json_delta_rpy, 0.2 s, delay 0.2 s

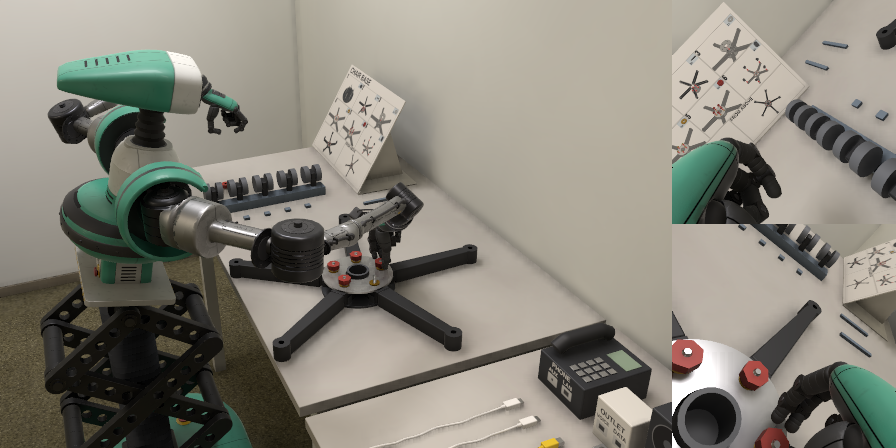R 547 -183 66, 0 1 -100, 10 99 0, 35, tips 15 22 124, 24 71 125, 7 72 125, -10 40 66, -22 39 60. L 356 462 182, 1 1 -100, -97 26 -1, 21, tips 17 -22 107, 17 -72 108, 7 -44 75, -9 -40 66, -22 -39 60. Base. Camera -85 -1573 954, 31 83 -46, 93 -37 -3

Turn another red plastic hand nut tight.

{"right": {"position": {"x": 0.0, "y": -0.1, "z": -1.8}, "rotation": {"roll": -0.3, "pitch": -0.4, "yaw": -0.5}, "grip": 0.24, "thumb": {"thumb_x": 0.1, "thumb_y": 1.1, "thumb_z": -1.0}, "index": {"index_x": 0.0, "index_y": 2.0, "index_z": 0.0}, "middle": {"middle_x": 0.0, "middle_y": 1.8, "middle_z": -1.0}, "little": {"little_x": 0.9, "little_y": -0.8, "little_z": -0.6}}}
